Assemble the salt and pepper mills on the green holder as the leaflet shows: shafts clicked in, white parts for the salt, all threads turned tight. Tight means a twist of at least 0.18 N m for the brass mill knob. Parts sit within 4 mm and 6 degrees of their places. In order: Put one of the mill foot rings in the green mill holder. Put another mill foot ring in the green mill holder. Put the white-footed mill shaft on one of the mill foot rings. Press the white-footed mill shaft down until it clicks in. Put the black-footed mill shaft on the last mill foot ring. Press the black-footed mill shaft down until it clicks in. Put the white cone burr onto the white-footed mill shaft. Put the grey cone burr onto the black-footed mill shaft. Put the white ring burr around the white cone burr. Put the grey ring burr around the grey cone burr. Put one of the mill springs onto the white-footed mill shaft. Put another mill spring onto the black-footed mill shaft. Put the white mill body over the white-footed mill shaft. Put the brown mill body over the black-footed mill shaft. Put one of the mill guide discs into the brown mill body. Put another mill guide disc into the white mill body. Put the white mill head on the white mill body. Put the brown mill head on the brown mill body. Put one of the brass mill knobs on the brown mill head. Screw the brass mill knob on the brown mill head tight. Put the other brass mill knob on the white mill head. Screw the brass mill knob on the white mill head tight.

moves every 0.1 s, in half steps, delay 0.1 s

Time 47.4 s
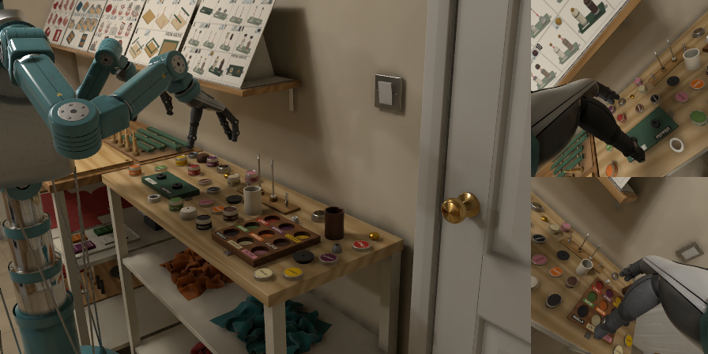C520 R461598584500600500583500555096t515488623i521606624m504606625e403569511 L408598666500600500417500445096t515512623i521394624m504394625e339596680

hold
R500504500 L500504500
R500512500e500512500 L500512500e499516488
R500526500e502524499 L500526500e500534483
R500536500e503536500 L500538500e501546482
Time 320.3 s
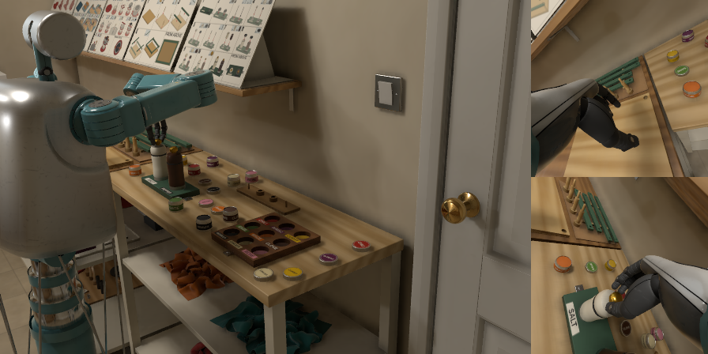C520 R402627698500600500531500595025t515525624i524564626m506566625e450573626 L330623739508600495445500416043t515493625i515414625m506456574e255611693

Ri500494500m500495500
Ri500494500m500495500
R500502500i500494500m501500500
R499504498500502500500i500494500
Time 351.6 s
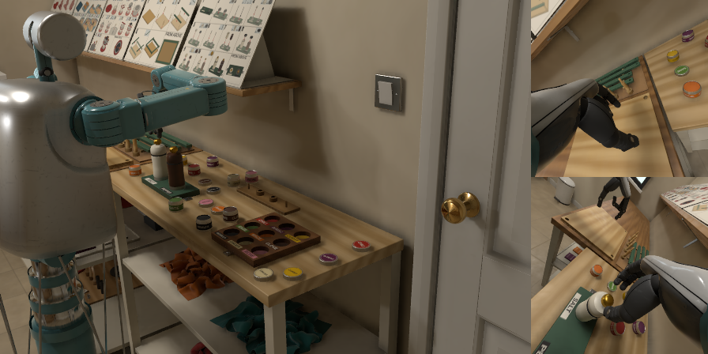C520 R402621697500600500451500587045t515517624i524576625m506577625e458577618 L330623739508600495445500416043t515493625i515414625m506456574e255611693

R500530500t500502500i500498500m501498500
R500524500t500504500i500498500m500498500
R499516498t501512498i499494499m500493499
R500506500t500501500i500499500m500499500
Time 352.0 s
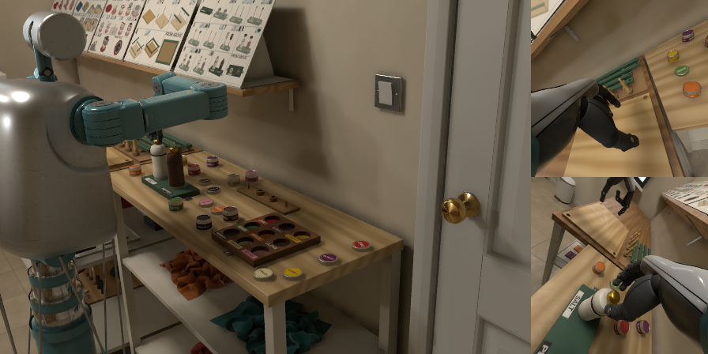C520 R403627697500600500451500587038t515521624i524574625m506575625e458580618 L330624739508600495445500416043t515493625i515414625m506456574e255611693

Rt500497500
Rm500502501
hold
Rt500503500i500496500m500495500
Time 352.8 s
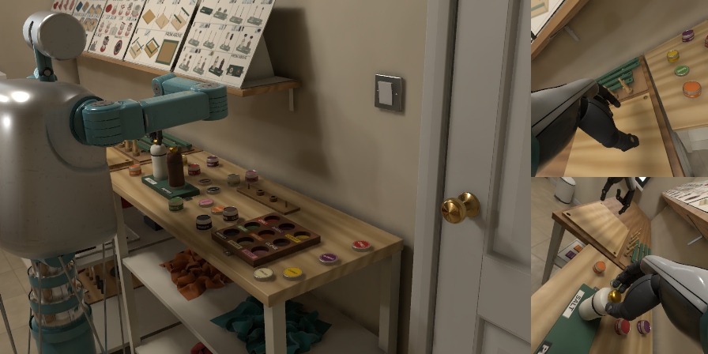C520 R403627697500600500451500587029t515524624i524569626m506568625e458581618 L330623739508600495445500416043t515493625i515414625m506456574e255611693

Rt500503501i500494500m500495500
Ri500495500m500495500
Rt500504500i500494500m500495500
Rt500501500i500494500m500500499
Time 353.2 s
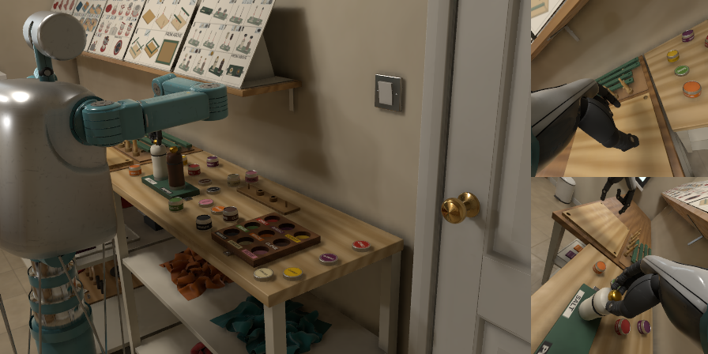C520 R402627697500600500451500587021t515527625i524562626m506563626e458581618 L330623739508600495445500416043t515493625i515414625m506456574e255611693

Rt500502499i500498499m500498499
R499500498498512501500t500510497i499496498m500494497
R499500498500532500500t501518495i498493497m500491497
R500498500500546500500t502518495m500491496e497478502
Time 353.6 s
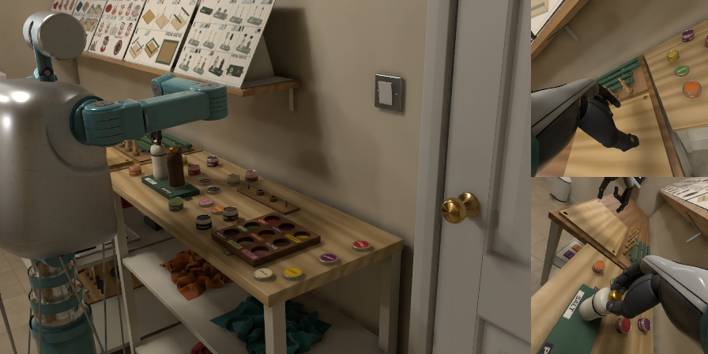C520 R402628697499600499457500590018t515528624i524561625m506563625e458580618 L330624739508600495445500416043t515493625i515414625m506456574e255611693

R500498500500550500500m499490497
R502498499500552500500t505517495i499492497m499489496
R503498500500552500500t506519494i498491497m499488495
R500500500500480500500
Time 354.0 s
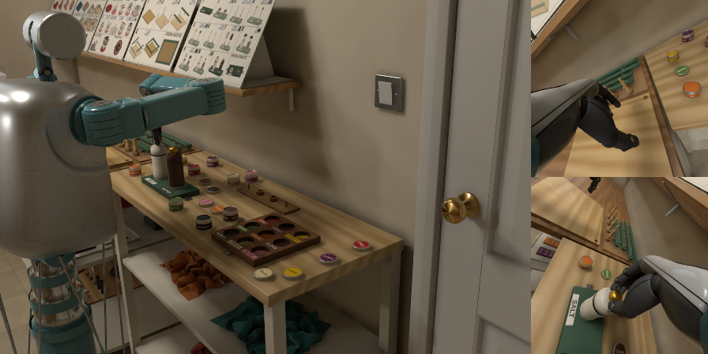C520 R402628697499600500491500600017t513529624i524560625m506563626e457577620 L330624739508600495445500416043t515493625i515414625m506456574e255611693

hold
Rt506519494
hold
hold
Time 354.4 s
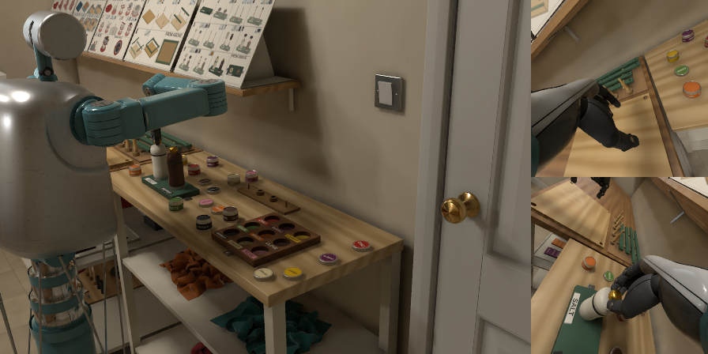C520 R402628697500600500478500598017t515529624i524560625m506562625e458578619 L330624739508600495445500416043t515493625i515414625m506456574e255611693

R500502500t504523493i498489496m499487495
R500502500500504500500
R500502500500516500500
R500502500500530500500
R500502500499536498500
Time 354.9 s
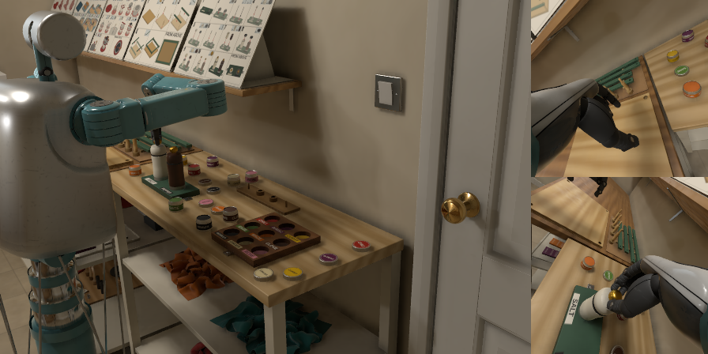C520 R402628697499600500482500598017t514529624i524560625m505562626e457578619 L330623739508600495445500416043t515493625i515414625m506456574e255611693

R500502500499538498500
R502502499500540500500e483492518
R502502499500538500500
R502502499500536500500t508523492m500486494
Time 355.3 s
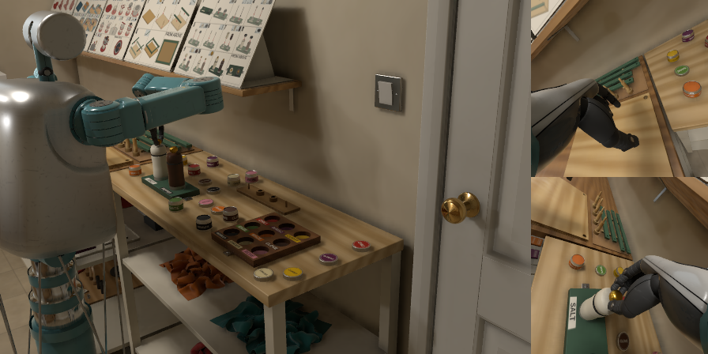C520 R402628697500600500509500600017t513529624i524560625m505563626e454577622 L330624739508600495445500416043t515493625i515414625m506456574e255611693

R504502499499532498500
R504502499499528498500
R503502498500524500500t503521493m500485493
hold
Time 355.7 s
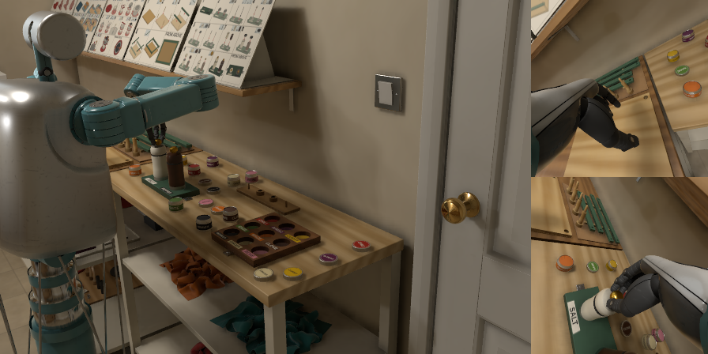C520 R402628697500600500531500595015t516531624i523558625m506563626e451576626 L330624739509600495445500416043t515493625i515414625m506456574e255611693

hold
hold
R506502498499514498500
R506502498499528498500e482490513
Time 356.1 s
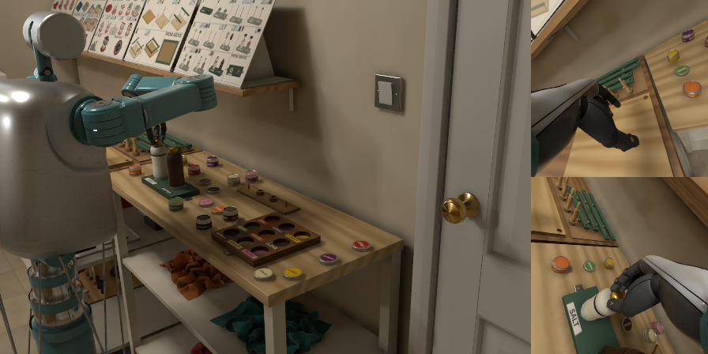C520 R402628697500600501537500593015t516531624i523558625m507564626e450576627 L330624739509600495445500416043t515493625i515414625m506456574e255611693

R506502498497530500500
R505502496498524501500
R506502495500516500500t506521492i499493497m498483492
hold
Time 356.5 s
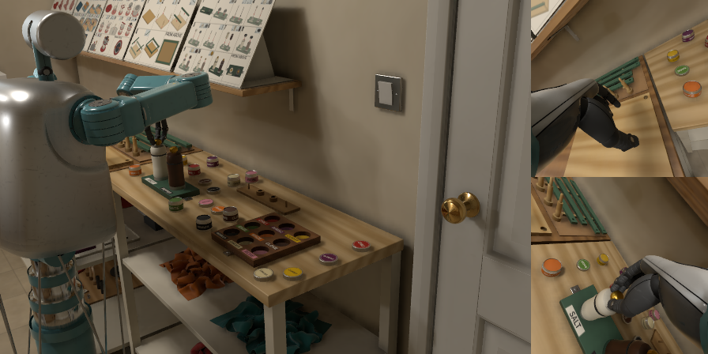C520 R402628697500600500552500585015t514531624i523558624m507564626e446575629 L330624739509600495445500416043t515493625i515414625m506456574e255610693

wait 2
Rt503511497i499497499m499491497
R505500496t500500501i499500500m500499500
Rt500499500i500501500m500501500
Rt500499500i500501500m500501500
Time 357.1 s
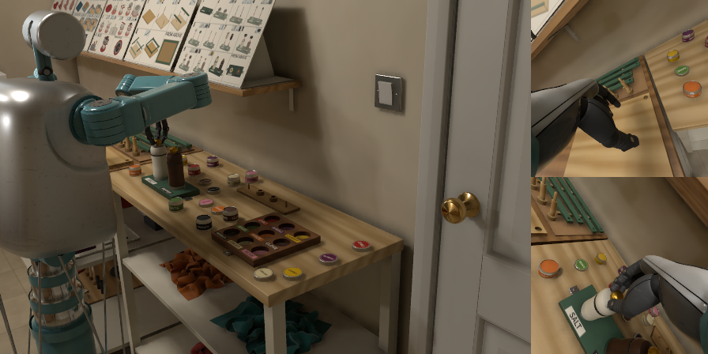C520 R402628697500600501555499584017t514530624i525558625m507565626e446575630 L330624739509600495445500416043t515493625i515414625m506456574e255610693

Rt500498499i500501499m500501499
Rt500497500i500502500m500502500
Rt500491500i500510500m500508499
R502496499t501487500i500518500m499512499
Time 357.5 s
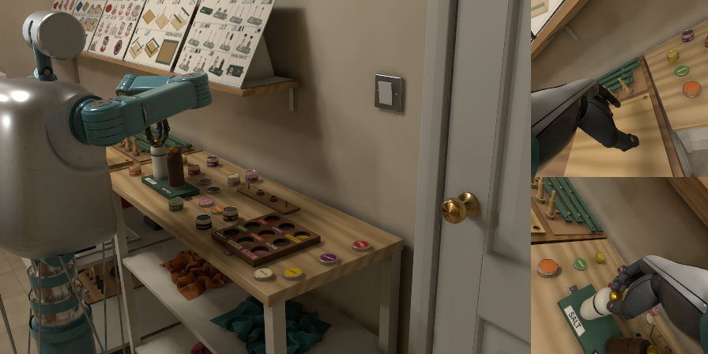C520 R402628697500600501555500583022t514528624i525562625m507567626e446575630 L330624739508600495445500416043t515493625i515414625m506456574e255611693

R500482500t501484500i498523500m499515499
R502468499t501483500i499519500m499516500
R513466490m500511500
R528472481
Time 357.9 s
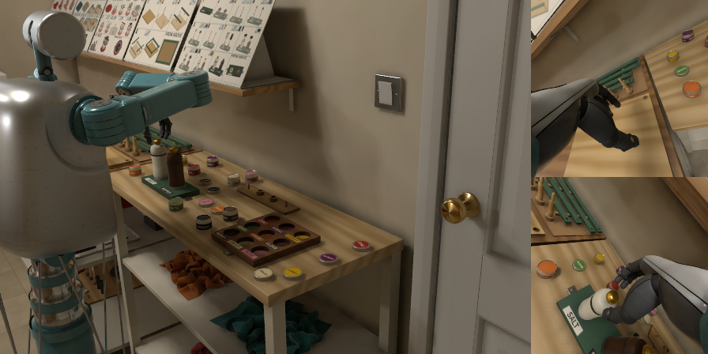C520 R403624697500600500555500583058t515511624i524585625m506584625e446573629 L330623739508600495445500416043t515493625i515414625m506456574e255610693

R547476469
R561478459498504501500
R574482449498508501500e554490439
R582486443500510500500e556488428
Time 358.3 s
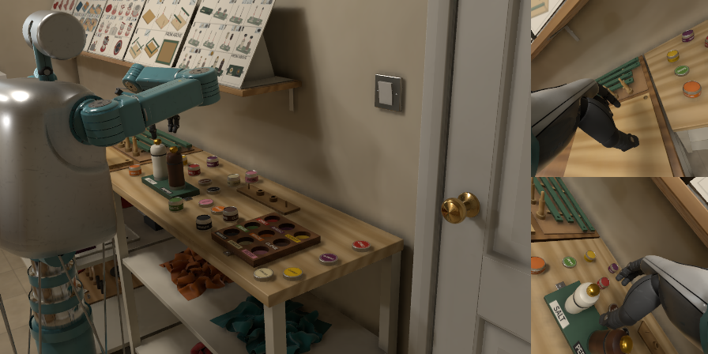C520 R412619691500600500556500583070t515504624i524589625m506590625e454571622 L330624739509600495445500416043t515493625i515414625m506456574e255611693

R584494439499512498500e555492421
R584500439499512498500
R584510439499514498500
R584516439500514500500
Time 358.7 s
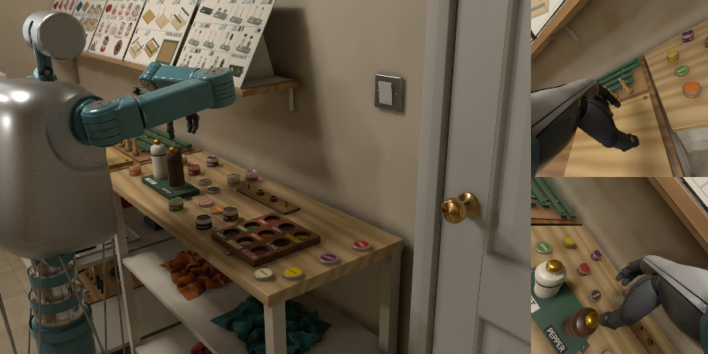C520 R429617678500600500562500578070t515504624i524589625m506590625e465570606 L330623739509600495445500416043t515493625i515414625m506456574e255611693

R581522438498514501500
R581522438498514501500e524512416
R578520444499512498500
R574514449500510500500
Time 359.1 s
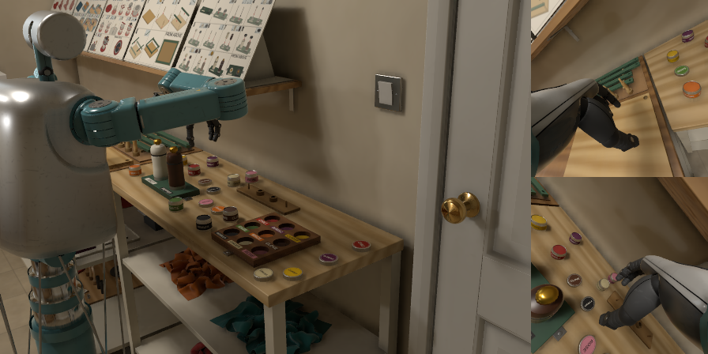C520 R447621665499600500570500571070t515504624i524589625m506590625e473573588 L330624739509599495445500416043t515493625i515414625m506456574e255611693

R560510457
R546506468500504500500
R525502483
hold
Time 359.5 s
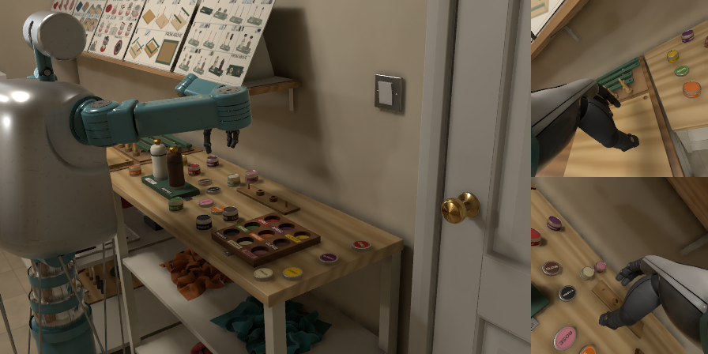C520 R460624656499600500573500568070t515504624i524589625m506590625e475576573 L330623739509600495445500416043t515493625i515414625m506456574e255611693

hold
R500500500
hold
hold
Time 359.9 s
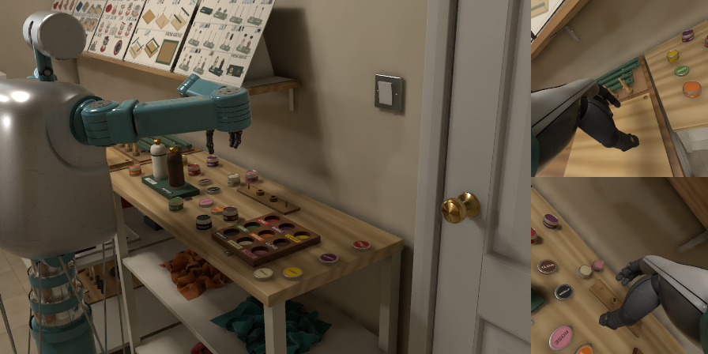C520 R461624656500600500574500567070t515504624i524589625m506590625e475576572 L330624739508600495445500416043t515493625i515414625m506456574e255611693

hold
hold
hold
hold
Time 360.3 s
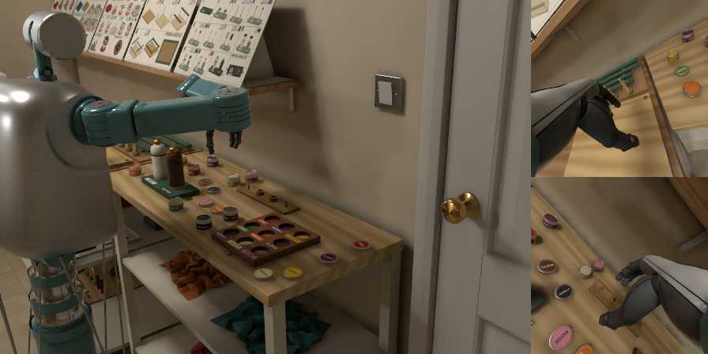C520 R461624655500600500574500567070t515504624i524589625m506590625e475576572 L330623739508600495445500416043t515493625i515414625m506456574e255611693

done
